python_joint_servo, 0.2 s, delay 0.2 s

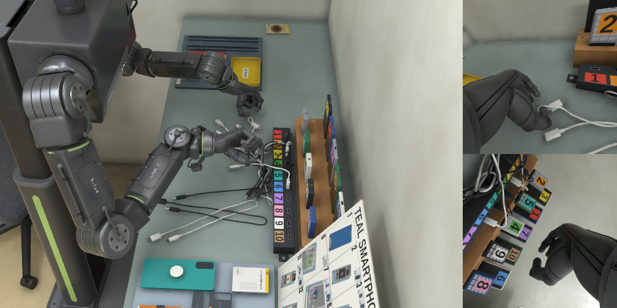R joints 14 24 -65 117 -62 -65 1, 466 -50 156, 85 -51 -14, 53 83 17, 5, tips 15 27 91, 15 52 92, 5 36 62, -9 34 55, -18 33 50. L joints -14 24 -8 123 0 -72 76, 426 246 31, 24 -35 -91, -69 -72 10, 12, tips 14 -22 90, 14 -56 91, 5 -37 62, -9 -34 55, -18 -33 50. Torso joints 791. Base. Camera 492 -991 1109, -7 70 -71, 99 11 0
right.servo_j([0.243, 0.426, -1.133, 2.051, -1.074, -1.131, 0.023])
right.gripper.move(0.005)
right.move_thumb(0.015, 0.027, 0.091)
right.move_index(0.015, 0.052, 0.092)
right.move_middle(0.005, 0.036, 0.062)
right.move_ring(-0.009, 0.034, 0.055)
right.move_little(-0.018, 0.033, 0.050)
left.servo_j([-0.236, 0.422, -0.136, 2.151, 0.007, -1.259, 1.325])
left.gripper.move(0.012)
left.move_thumb(0.014, -0.022, 0.090)
left.move_index(0.014, -0.056, 0.091)
left.move_middle(0.005, -0.037, 0.062)
left.move_ring(-0.009, -0.034, 0.055)
left.move_little(-0.018, -0.033, 0.050)
torso.move(0.791)
base.move(0.000, 0.000, 0.000)

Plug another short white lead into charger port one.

right.servo_j([0.242, 0.426, -1.133, 2.052, -1.076, -1.132, 0.023])
right.move_thumb(0.015, 0.027, 0.090)
right.move_little(-0.018, 0.033, 0.051)
left.servo_j([-0.170, 0.358, -0.159, 2.043, 0.030, -1.289, 1.346])
left.gripper.move(0.011)
left.move_index(0.014, -0.057, 0.091)
left.move_middle(0.006, -0.037, 0.062)
left.move_ring(-0.008, -0.034, 0.055)
left.move_little(-0.018, -0.032, 0.050)
